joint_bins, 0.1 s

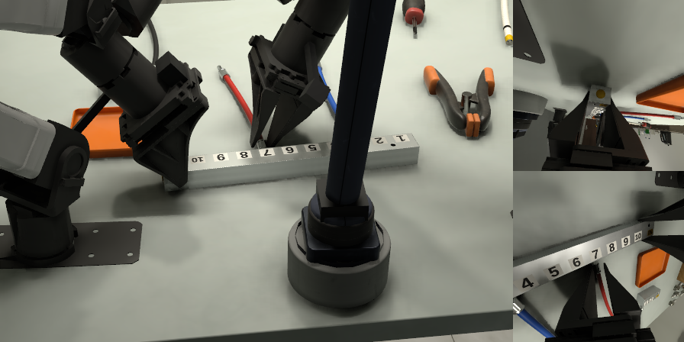R joints 54 18 112 28 71 50, 214 64 23, -5 47 -88, -12 87 47, 18. L joints 33 -45 160 38 62 -42, 165 166 17, 8 -62 -78, 99 13 0, 30. Camera -638 103 578, 82 -3 -58, -4 -100 -1

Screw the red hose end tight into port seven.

119 126 155 79 104 133 62 128 128 128 128 128 128 68
